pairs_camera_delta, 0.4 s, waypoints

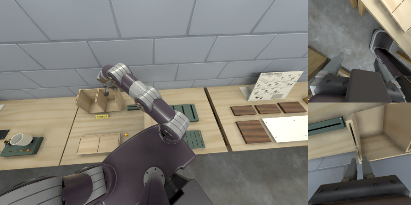R -332 -121 880, -3 18 98, -100 5 -4, 19. L -473 495 475, 0 50 87, 82 -49 28, 94. Base. Head -34 60. Camera 1738, 0 -50 -87

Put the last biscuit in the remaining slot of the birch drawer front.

R: position x=+116 y=+35 z=-46 rotation rx=-6.5 ry=+6.7 rz=+25.9 | L: position x=+1 y=+1 z=+0 rotation rx=+0.1 ry=-0.1 rz=+0.0 | base forward=+0 left=+0 turn_left=+0.0
